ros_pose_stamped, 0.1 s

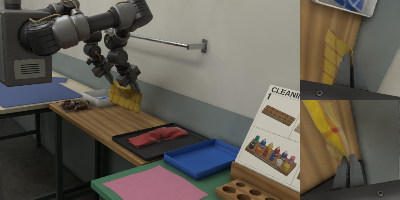R 589 -122 172, 57 -1 -82, 82 0 57, 3. L 582 98 173, 57 -1 -82, 82 0 57, 3. Base. Camera -415 -1451 598, 61 74 -27, 78 -62 5
right_pose: {position: {x: 0.5889, y: -0.1219, z: 0.1717}, orientation: {x: 0.676, y: 0.673, z: 0.209, w: 0.214}}
right_gripper: {position: 0.0027}
left_pose: {position: {x: 0.5822, y: 0.0983, z: 0.1728}, orientation: {x: 0.676, y: 0.673, z: 0.211, w: 0.214}}
left_gripper: {position: 0.0028}
base: {forward: 0.0000, left: 0.0000, turn_left: 0.000}

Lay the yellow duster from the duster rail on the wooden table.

right_pose: {position: {x: 0.6036, y: -0.1231, z: 0.1494}, orientation: {x: 0.676, y: 0.673, z: 0.211, w: 0.214}}
right_gripper: {position: 0.0000}
left_pose: {position: {x: 0.6036, y: 0.0978, z: 0.1505}, orientation: {x: 0.677, y: 0.671, z: 0.211, w: 0.216}}
left_gripper: {position: 0.0026}
